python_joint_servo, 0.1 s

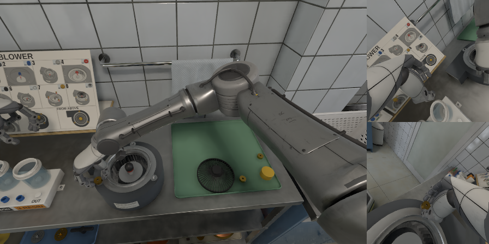R joints 89 11 -92 94 95 -36 -15, 454 258 115, 1 0 -100, -35 94 -1, 23, tips 16 32 134, 26 71 136, 7 72 135, -11 43 71. L joints 37 107 -45 129 82 -39 27, 529 438 277, 0 0 -100, -94 34 0, 40, tips 14 -22 134, 25 -79 135, 7 -79 135, -11 -43 71. Torso joints 745. Base. Camera 136 -3 659, 72 -7 -69, -9 -100 0
right.servo_j([1.560, 0.185, -1.599, 1.640, 1.659, -0.621, -0.269])
right.gripper.move(0.023)
right.move_thumb(0.016, 0.032, 0.134)
right.move_index(0.026, 0.071, 0.136)
right.move_middle(0.007, 0.072, 0.135)
right.move_ring(-0.011, 0.043, 0.071)
left.servo_j([0.645, 1.869, -0.782, 2.255, 1.434, -0.673, 0.464])
left.gripper.move(0.040)
left.move_thumb(0.014, -0.022, 0.134)
left.move_index(0.025, -0.079, 0.135)
left.move_middle(0.007, -0.079, 0.135)
left.move_ring(-0.011, -0.043, 0.071)
torso.move(0.745)
base.move(0.000, 0.000, 0.000)

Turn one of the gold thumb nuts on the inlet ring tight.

right.servo_j([1.476, 0.133, -1.467, 1.509, 1.832, -0.837, -0.666])
right.gripper.move(0.018)
right.move_thumb(0.015, 0.031, 0.134)
right.move_index(0.026, 0.065, 0.136)
right.move_middle(0.007, 0.067, 0.135)
right.move_ring(-0.011, 0.044, 0.071)
left.servo_j([0.637, 1.864, -0.788, 2.256, 1.416, -0.663, 0.472])
left.gripper.move(0.041)
left.move_ring(-0.011, -0.044, 0.071)
torso.move(0.752)
